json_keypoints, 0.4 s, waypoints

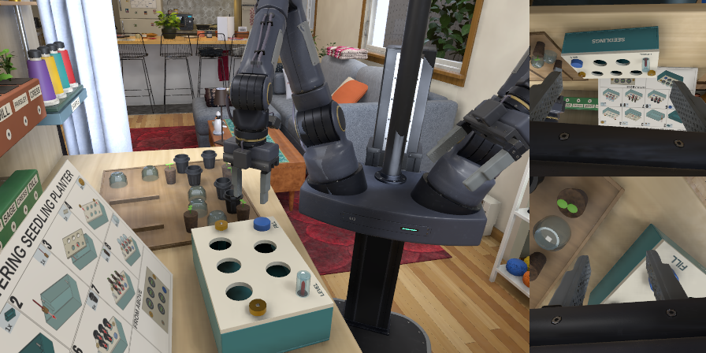R 350 -290 986, 0 0 -100, 16 99 0, 56. L 386 87 1123, 27 -62 -73, 92 40 0, 110. Base. Camera 1045 -21 1364, -86 -29 -41, -33 94 2
{"right": {"points": [349.5, -289.8, 1105.6, 343.5, -327.3, 985.5, 355.8, -252.1, 985.6]}, "left": {"points": [352.8, 161.5, 1211.2, 445.3, 113.2, 1123.2, 326.3, 60.8, 1123.0]}, "base": [0.0, 0.0, 0.000]}

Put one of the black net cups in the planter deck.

{"right": {"points": [242.5, -381.4, 1076.9, 235.9, -419.1, 956.9, 248.3, -343.9, 956.8]}, "left": {"points": [353.1, 161.3, 1211.2, 445.5, 113.2, 1123.1, 326.6, 60.7, 1122.9]}, "base": [0.1, 0.1, 0.000]}
